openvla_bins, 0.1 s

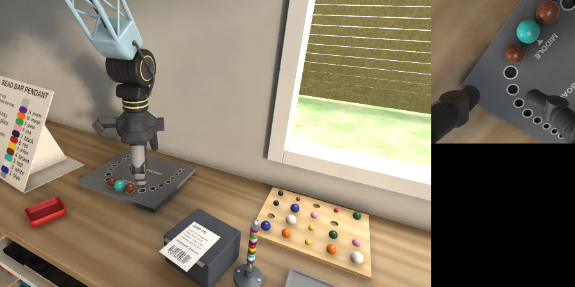R -199 75 712, -4 89 45, -17 -45 88, 51, tips 0 -38 176, 30 125 157, 0 36 178, -30 122 160. Camera 480, 3 -90 -44

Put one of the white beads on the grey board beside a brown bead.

146 128 123 128 126 127 86 128 128 128 128 128 128 128 128 128 128 128 128
